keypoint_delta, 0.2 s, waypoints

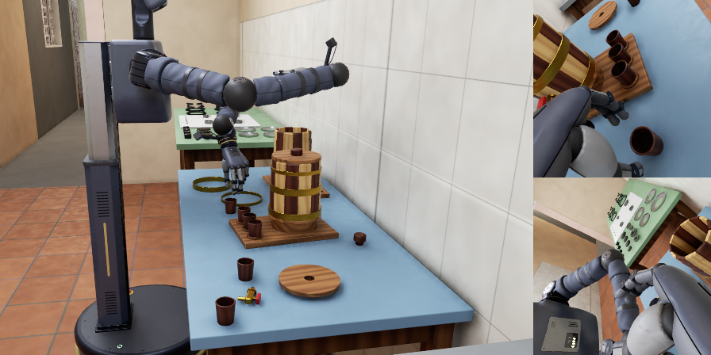R 44 103 1586, -98 0 22, 21 29 93, 54, tips 15 12 124, 24 81 126, 7 81 125, -10 40 66, -21 39 59. L -110 471 1535, -1 100 1, -48 -1 88, 56, tips 15 -11 124, 24 -82 125, 7 -82 125, -10 -40 66, -21 -39 59. Base. Camera 559, 0 27 96, 100 -2 0

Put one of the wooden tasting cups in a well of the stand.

R500500500499499497500502505t500500500i500500500m500500500r500500500l500500500 L498511496499500503500499493t500500500i499501500m500501500r500500500l500500500 B500500500
